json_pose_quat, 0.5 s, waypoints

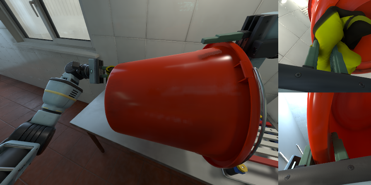R 433 -170 547, 17 97 -15, -2 -15 -99, 28. L 569 110 410, -17 -98 5, -50 4 -86, 22. Base. Head 0 40. Camera 179 0 615, 77 0 -64, 0 -100 0
{"right": {"position": [0.433, -0.170, 0.547], "rotation": [0.649, -0.756, 0.064, -0.057], "gripper": 0.028}, "left": {"position": [0.569, 0.110, 0.410], "rotation": [0.248, 0.121, -0.677, 0.683], "gripper": 0.022}, "base": [0.000, 0.000, 0.000], "head": [0.001, 0.697]}

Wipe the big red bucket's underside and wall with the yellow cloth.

{"right": {"position": [0.431, -0.167, 0.551], "rotation": [0.667, -0.741, 0.057, -0.050], "gripper": 0.000}, "left": {"position": [0.574, 0.102, 0.304], "rotation": [0.245, 0.124, -0.676, 0.684], "gripper": 0.013}}
